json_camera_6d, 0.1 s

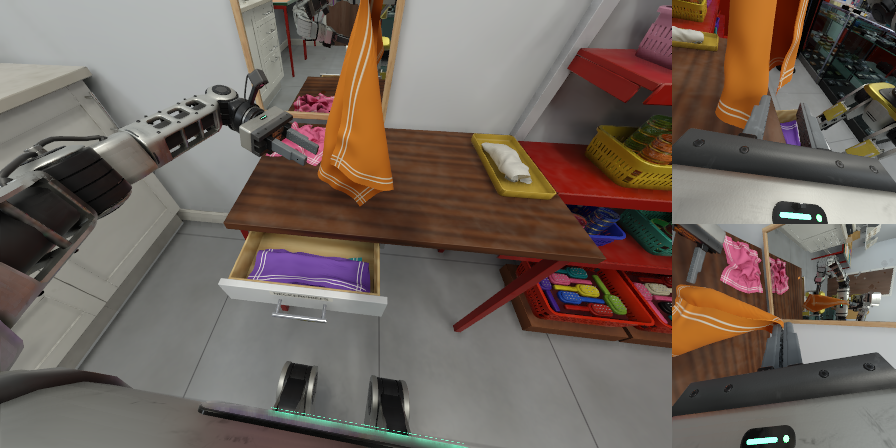R 51 -293 260, -18 -34 92, -10 -93 -36, 2. L -59 -145 457, 86 51 -8, -45 67 -59, 36. Base. Head 8 50. Camera 1164, 0 -64 -77
{"right": {"position": [0.051, -0.293, 0.260], "rotation": [-0.978, 0.157, -0.134, -0.100, -0.929, -0.357], "gripper": 0.002}, "left": {"position": [-0.059, -0.145, 0.457], "rotation": [0.247, -0.545, -0.801, -0.454, 0.665, -0.593], "gripper": 0.036}, "base": [0.000, 0.000, 0.000], "head": [0.140, 0.874]}

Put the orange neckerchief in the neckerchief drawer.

{"right": {"position": [0.051, -0.292, 0.260], "rotation": [-0.967, 0.195, -0.163, -0.123, -0.921, -0.369], "gripper": 0.000}, "left": {"position": [-0.053, -0.148, 0.459], "rotation": [0.204, -0.550, -0.810, -0.494, 0.656, -0.571], "gripper": 0.036}, "base": [0.000, 0.000, 0.000], "head": [0.139, 0.873]}
